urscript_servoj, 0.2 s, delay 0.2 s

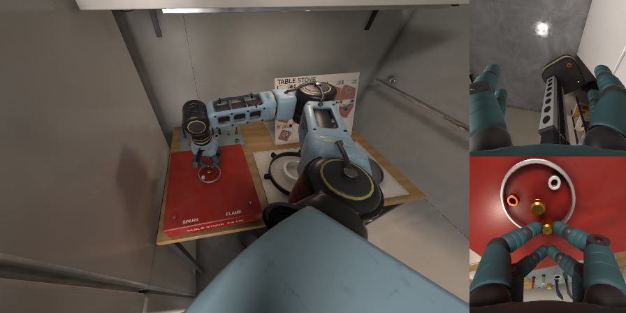R joints 90 69 -95 120 78 -89 21, 428 -299 944, 10 -16 -98, 86 51 0, 10, tips 18 -13 130, 19 12 130, -19 5 130, -19 -6 131. L joints 76 142 -46 133 -61 109 -34, 156 460 1133, -4 7 -100, 83 -55 -7, 112, tips 19 66 131, 19 -66 131, -19 -66 131, -19 66 131. Torso joints 696. Base. Head -50 47. Camera 102 -60 1396, 44 -52 -74, -76 -64 0
servoj([1.5788, 1.2126, -1.6574, 2.0998, 1.3574, -1.5618, 0.3660]) # right
rq_move(233) # right
set_thumb([0.018, -0.013, 0.130]) # right
set_index([0.019, 0.012, 0.130]) # right
set_middle([-0.019, 0.005, 0.130]) # right
set_ring([-0.019, -0.006, 0.131]) # right
servoj([1.3332, 2.4745, -0.8115, 2.3216, -1.0700, 1.9049, -0.6016]) # left
rq_move(0) # left
set_thumb([0.019, 0.066, 0.131]) # left
set_index([0.019, -0.066, 0.131]) # left
set_middle([-0.019, -0.066, 0.131]) # left
set_ring([-0.019, 0.066, 0.131]) # left
set_torso([0.696])
set_base([0.000, 0.000, 0.0000])
set_head([-0.8702, 0.8266])

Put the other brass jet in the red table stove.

servoj([1.5608, 1.1824, -1.6366, 2.0624, 1.3986, -1.6324, 0.7947]) # right
rq_move(255) # right
set_thumb([0.019, -0.003, 0.126]) # right
set_index([0.019, -0.005, 0.122]) # right
set_middle([-0.019, -0.013, 0.120]) # right
set_ring([-0.019, 0.013, 0.121]) # right
servoj([1.3318, 2.4731, -0.8087, 2.3201, -1.0683, 1.9063, -0.6005]) # left
set_base([0.000, 0.000, -0.0004])
